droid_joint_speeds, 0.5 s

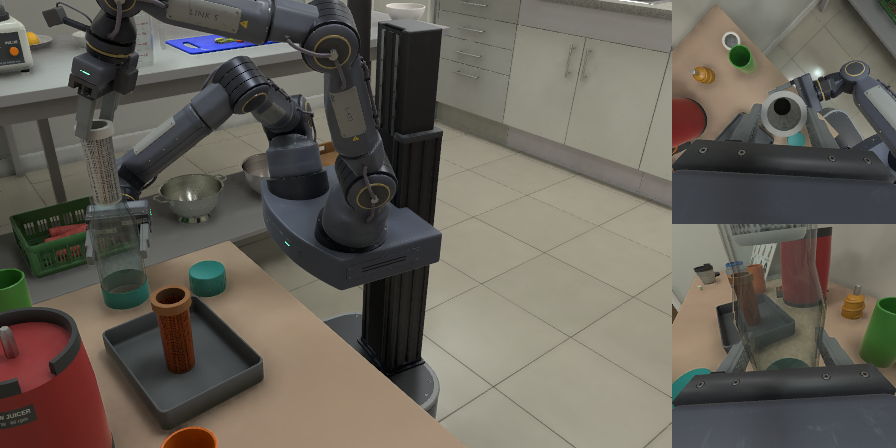R joints 125 -77 120 87 132 82 56, 555 182 105, 23 95 -21, 97 -24 0, 79. L joints -13 23 4 57 -11 86 152, 549 172 340, 29 -24 -93, -64 -77 0, 56. Torso joints 406. Base. Camera 629 1156 659, -41 -78 -48, -89 46 1

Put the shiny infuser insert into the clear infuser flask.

[0.00, 0.00, 0.00, 0.00, 0.00, 0.00, 0.00, 0.37, 0.03, -0.03, -0.01, 0.16, 0.01, -0.13, -0.01, 0.55, 0.000, 0.000, 0.000, 0.000]
